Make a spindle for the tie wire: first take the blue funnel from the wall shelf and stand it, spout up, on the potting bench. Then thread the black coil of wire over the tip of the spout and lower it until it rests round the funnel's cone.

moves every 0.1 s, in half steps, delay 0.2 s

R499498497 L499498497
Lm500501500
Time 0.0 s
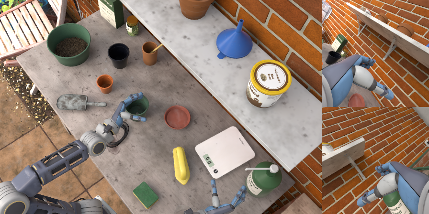C562 R561796329526490596593477472081t513490603i518589604m503590605r489590602e464784245 L489796401599496514515503401081t513510603i518411604m503411605r489410602e386793316

R498498499 Li498500500m500516499r500509501
Li496500500m500537488r500536496
Li496500500m501547468r502554473
Li497500500m502535463r502544457
Lr502521462
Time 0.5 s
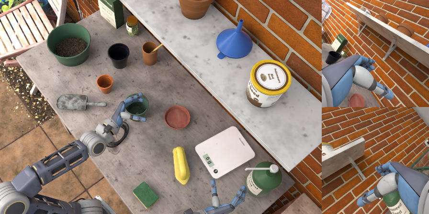C562 R561796329526490596593477472081t513490603i518589604m503590605r489590602e464784245 L489796401599496515515503401073t513510603i515411604m503438599r489434602e386793315

hold
Lm500502494
Lm500500495r500499496
R499494497 L498494499m500500497
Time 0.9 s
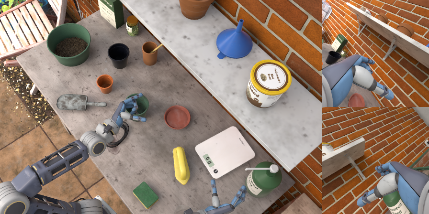C562 R561796329526490596593477472081t513490603i518589604m503590605r489590602e464784245 L489796401599496515515503401061t513511603i513411604m505463566r491467559e386793315

R499480497e500482500 L498480499r500499497e500482500
R498462499e500464500 L498462499e500464500
R498452499e500456500 L499452497e500456500
R498450499e498458499 L501450498e501458498
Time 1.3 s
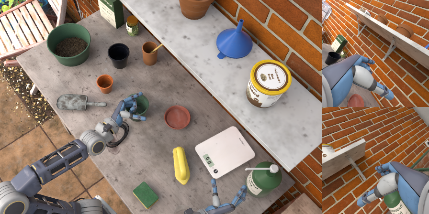C562 R561793329526490596593477472081t513490603i518589604m503590605r489590602e464783244 L489793401599496514515503401061t513511603i513411604m505464563r491466556e386791315

R499454497e500460500 L498454499e501458498
R501466498e504458502 L498466499e499460502
R501482498e505468504 L499480497e498470506
R498494499
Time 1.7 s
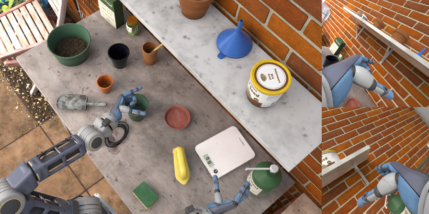C562 R561782329526490596593477472081t513490603i518589604m503590605r489590602e463774244 L489783401599496515515503401061t513511603i513411604m505464563r491466555e387782315

hold
R499494497 L498496499
R499492497e500494500 L498492499e500494500
R498490499e502490501 L499490497e502490501
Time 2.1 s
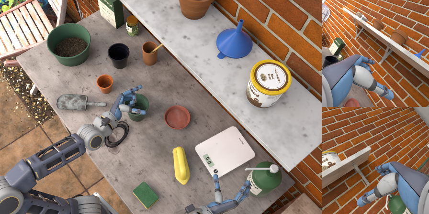C562 R561781329526490596593477472081t513490603i518589604m503590605r489590602e464769245 L489782401599496514515503401061t513511603i513411604m505464563r491466555e386778316

R498490499e502490501 L501490498e502490501
R499492497e500492500 L500490500e502492501
R499490497e500492500 L498490499e500492500
R499488497e500490500 L499490497e500492500
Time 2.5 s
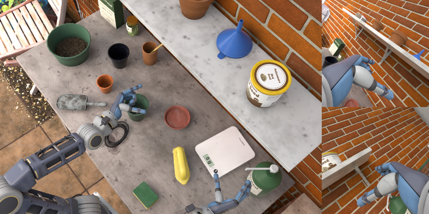C562 R561779329526490596593477472081t513490603i518589604m503590605r489590602e464768245 L489780401599496514515503401061t513511603i513411604m505464563r491466555e386776316

R498488499e500490500 L499490497e500492500
R498490499e502492501 L498490499e500492500
R498492499e502492501 L498490499e500492500
R501492498e500492500 L499490497e500492500
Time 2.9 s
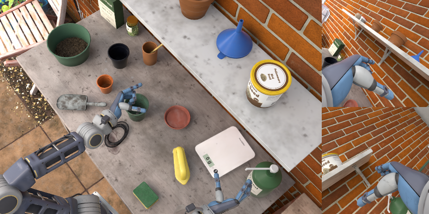C562 R561777329526490596593477472081t513490603i518589604m503590605r489590602e464766245 L489778401599496514515503401061t513511603i513411604m505464563r491466555e386774316

R501492498e500494500 L499492497e500494500
R499494497e500496500 Le500496500
L498496499
hold
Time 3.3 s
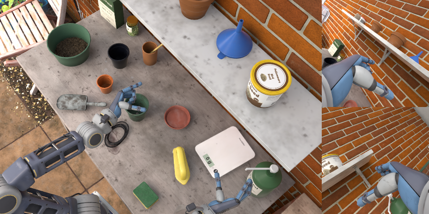C562 R561776329526490596593477472081t513490603i518589604m503590605r489590602e464764245 L489776401599496514515503401061t513511603i513411604m505464563r491466555e386773316

R498498499
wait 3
L503480499t500488501i500511501
L506458501500498500500
L510438502t500486501i500514501
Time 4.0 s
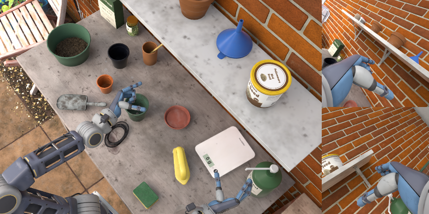C562 R561776329526490596593477472081t513490603i518589604m503590605r489590602e464764245 L489776401599496515515503401061t513511603i513411604m505464563r491466555e386772316

L514422504498496499500t500496501i500505501m500500499
L521410507498496499500t500484500i500517500m500500498r500500498
L530404511498496499500t500495500i500504500m500500499r501500500
L539406517500496500500t501483498i501515498m500500498r500500499
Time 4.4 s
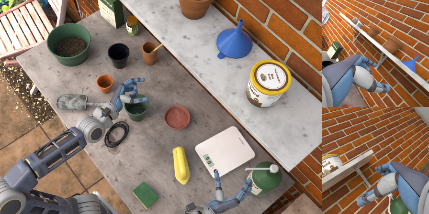C562 R561776329526490596593477472081t513490603i518589604m503590605r489590602e464764245 L491763402599496516516502401040t513497605i513426606m505464563r491466555e392769311

L546410520500496500500t500502499i500498499m500500501r500500501
L553418523498496499500t500506500i500493500
L562426529
L571436533500498500500
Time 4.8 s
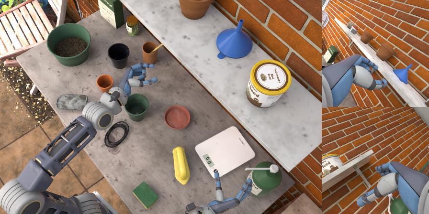C562 R561776329526490596593477472081t513490603i518589604m503590605r489590602e464764245 L500743406598497519519501402021t513484604i513438605m505464561r492466554e408762310

L576446535500498500500
L580460541501496498500
L584470543
L588480544
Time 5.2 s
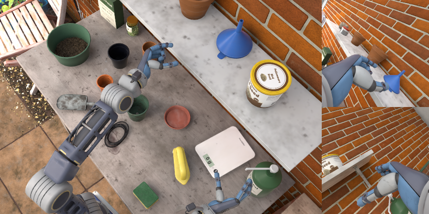C562 R561776329526490596593477472081t513490603i518589604m503590605r489590602e464764245 L516729414598497521521500402035t513493605i513428606m505464562r492466555e429758317

L588486543
L583494540
L574500536
L563502531
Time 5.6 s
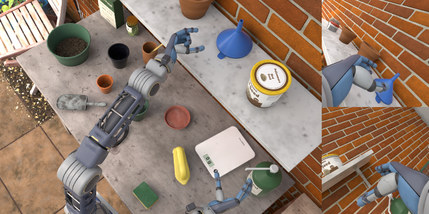C562 R561776329526490596593477472081t513490603i518589604m503590605r489590602e464764245 L536724424597497522522500403035t513494605i513428606m505464562r492466555e449759330

L550500526
L536500518
L524500510
L512498503
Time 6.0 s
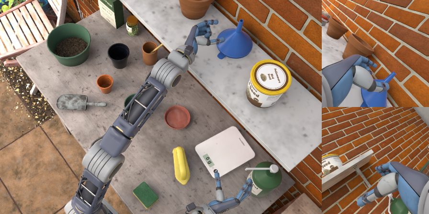C562 R561776329526490596593477472081t513490603i518589604m503590605r489590602e464764245 L550725432597497522522500403035t513494605i513428606m505464562r492466555e463765340

hold
hold
hold
hold
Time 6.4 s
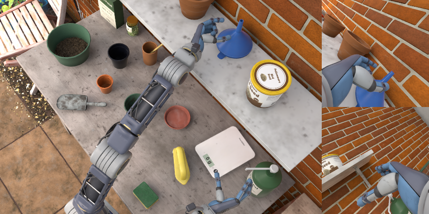C562 R561776329526490596593477472081t513490603i518589604m503590605r489590602e464764245 L554725433597496522522501403035t513494605i513428606m505464562r492466555e467767343

L496496498
L494496498
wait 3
L511498500t500497500i500504500
L524500504498500499500
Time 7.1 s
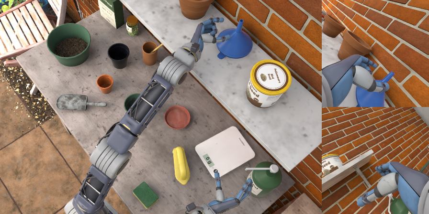C562 R561776329526490596593477472081t513490603i518589604m503590605r489590602e464764245 L554725433597496522522501403035t513494605i513428606m505464562r492466555e467767343

L532504507t500497500i500504500
L534502508t500497500i500504500
L532500507i500505500
L525500507t500497500i500505500
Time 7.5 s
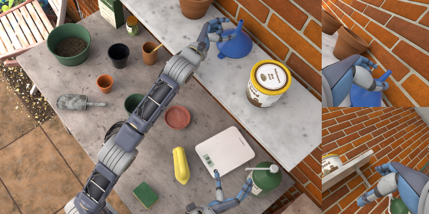C562 R561776329526490596593477472081t513490603i518589604m503590605r489590602e464764245 L560726435597496522522499403031t513491605i513432606m505464562r492466555e472770346

L518500503t500496500i500505500
L514498502i500505500
L509498500t499495500i499506500
L501498498500500500500t499495500i499506500
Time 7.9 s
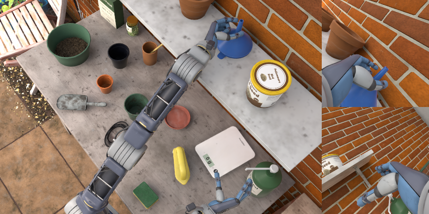C562 R561776329526490596593477472081t513490603i518589604m503590605r489590602e464764245 L565726436597496522522500403024t513487605i513438606m505464562r492466555e479777352

Lt500495500i500506500
Lt500494500i500507500
Lt500494500i501507500
Lt500494500i501507500
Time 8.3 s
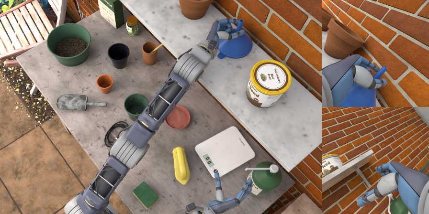C562 R561776329526490596593477472081t513490603i518589604m503590605r489590602e464764245 L566726437597496522522500403015t513482605i513445606m505464562r492466555e480779354

Lt500494500i501507500
Lt500497499i500504499
Lt500493498i501507497m500500499r500500499
Lt501488496i502511495m500500497r500500497
